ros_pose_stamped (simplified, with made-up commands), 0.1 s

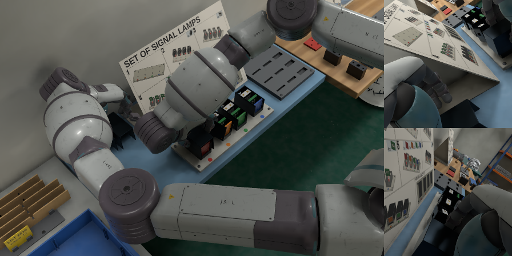R 656 116 80, 2 -26 -96, -2 -96 26, 51, tips 22 21 153, 30 92 154, 6 92 155. L 861 259 96, 1 -4 -100, -1 100 -4, 56, tips 21 -20 153, 30 -96 155, 5 -96 155. Base. Camera 62 722 1173, 44 -44 -78, -71 -71 0
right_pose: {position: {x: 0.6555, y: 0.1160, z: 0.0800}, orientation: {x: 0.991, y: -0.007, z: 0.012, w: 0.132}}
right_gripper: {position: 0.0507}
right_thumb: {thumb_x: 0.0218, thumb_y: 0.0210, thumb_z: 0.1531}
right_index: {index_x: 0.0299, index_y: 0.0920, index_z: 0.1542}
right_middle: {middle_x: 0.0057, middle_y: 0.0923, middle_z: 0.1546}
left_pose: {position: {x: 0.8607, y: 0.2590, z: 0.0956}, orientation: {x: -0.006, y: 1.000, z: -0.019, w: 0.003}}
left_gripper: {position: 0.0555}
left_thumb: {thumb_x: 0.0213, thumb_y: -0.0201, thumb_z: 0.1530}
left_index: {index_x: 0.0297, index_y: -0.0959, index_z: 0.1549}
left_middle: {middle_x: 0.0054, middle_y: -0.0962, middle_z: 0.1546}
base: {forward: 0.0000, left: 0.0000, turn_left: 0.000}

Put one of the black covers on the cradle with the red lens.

right_pose: {position: {x: 0.6552, y: 0.1166, z: 0.0739}, orientation: {x: 0.991, y: -0.006, z: 0.012, w: 0.132}}
right_gripper: {position: 0.0361}
right_thumb: {thumb_x: 0.0227, thumb_y: 0.0391, thumb_z: 0.1500}
right_index: {index_x: 0.0298, index_y: 0.0817, index_z: 0.1524}
right_middle: {middle_x: 0.0060, middle_y: 0.0856, middle_z: 0.1526}
left_pose: {position: {x: 0.8606, y: 0.2589, z: 0.0952}, orientation: {x: -0.006, y: 1.000, z: -0.019, w: 0.002}}
left_gripper: {position: 0.0551}
left_thumb: {thumb_x: 0.0212, thumb_y: -0.0198, thumb_z: 0.1530}
left_index: {index_x: 0.0298, index_y: -0.0962, index_z: 0.1549}
left_middle: {middle_x: 0.0054, middle_y: -0.0965, middle_z: 0.1546}
